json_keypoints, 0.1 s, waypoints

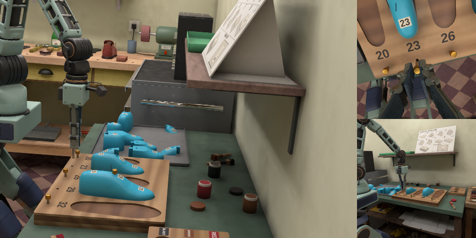R 306 -190 116, 0 0 -100, 0 -100 0, 12. Base. Camera 593 -1533 573, 2 97 -26, 100 0 8
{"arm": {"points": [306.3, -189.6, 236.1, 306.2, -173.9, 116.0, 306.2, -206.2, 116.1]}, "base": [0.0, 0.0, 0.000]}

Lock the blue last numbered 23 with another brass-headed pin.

{"arm": {"points": [346.5, -190.4, 271.4, 346.0, -180.5, 151.4, 346.0, -200.7, 151.4]}, "base": [0.1, 0.1, 0.000]}
